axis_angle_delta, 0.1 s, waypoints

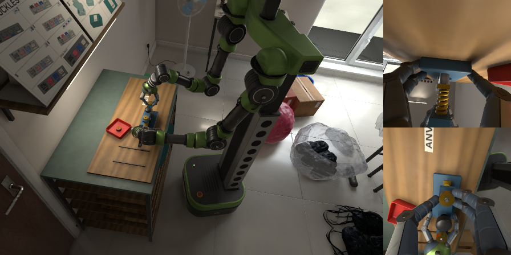R 507 -156 1012, -1 0 -100, -100 8 1, 23, tips 0 -23 146, 12 17 147, -12 17 147. L 549 -28 915, -23 -69 -68, 96 -29 -2, 80, tips 0 46 144, 12 -54 146, -12 -47 146. Base. Camera 558 919 2082, -19 -62 -76, -98 17 11

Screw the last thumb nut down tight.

right position: 0.0 0.1 -0.1; gripper: 0.6; thumb: 0.0 1.8 -0.6; index: 0.0 -0.9 -0.4; middle: 0.0 -0.7 -0.3
left position: -0.1 0.0 -0.3; rotation: 0.63 -0.78 -0.08 0.6; gripper: 6.5; thumb: 0.0 -4.2 -1.1; index: 0.0 3.9 -0.7; middle: 0.0 3.1 -0.4
base: 0.0 0.1 0.0
